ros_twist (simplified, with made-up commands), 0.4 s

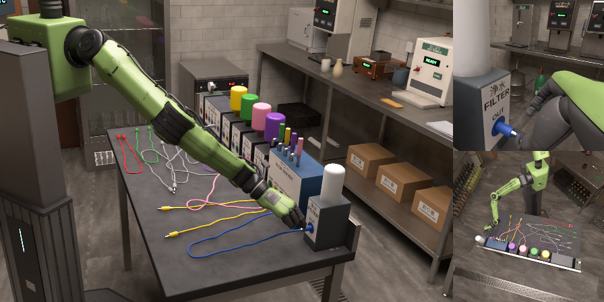R 230 -765 99, 37 -42 -83, -43 -87 25, 18, tips 15 24 125, 15 71 125, 6 42 73, -10 40 66. Base. Camera -834 -1138 845, 78 46 -42, 52 -85 4

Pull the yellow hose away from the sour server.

twist: {linear: {x: 0.028, y: 0.121, z: 0.124}, angular: {x: -0.36, y: 0.07, z: -0.17}}
gripper: {position: 0.017}
thumb: {thumb_x: 0.000, thumb_y: 0.000, thumb_z: 0.000}
index: {index_x: 0.000, index_y: 0.000, index_z: 0.000}
middle: {middle_x: 0.001, middle_y: 0.003, middle_z: 0.001}
ring: {ring_x: 0.000, ring_y: 0.000, ring_z: 0.000}
cmd_vel: {linear: {x: -0.001, y: 0.000}, angular: {z: -0.007}}
